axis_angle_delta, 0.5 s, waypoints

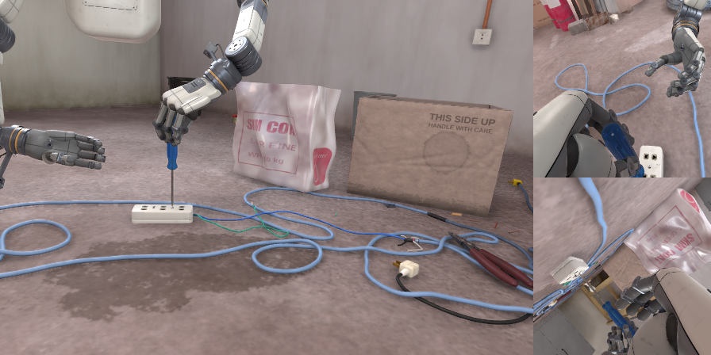R 391 -26 122, 74 67 3, -64 72 -28, 50, tips 15 14 124, 21 79 125, 4 79 125, -12 80 122, -27 82 109. L 431 159 191, -28 -21 -94, -42 91 -8, 12, tips 16 -33 124, 21 -58 126, 4 -61 124, -13 -52 122, -28 -55 109. Camera 1246 157 329, -93 25 -26, 24 97 7

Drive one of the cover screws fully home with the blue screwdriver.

right position: 0.0 0.0 0.0; gripper: 5.0; thumb: 0.0 0.0 0.0; index: 0.0 0.0 0.0; middle: 0.0 0.0 0.0; ring: 0.0 0.0 0.0
left position: 0.0 -0.2 0.7; rotation: 0.01 0.05 1.00 16.3; gripper: 0.1; thumb: 0.1 -2.9 -1.2; index: -0.1 1.7 -0.7; middle: 0.1 1.6 -0.8; ring: 0.0 0.0 0.0; little: 0.0 -0.1 0.0
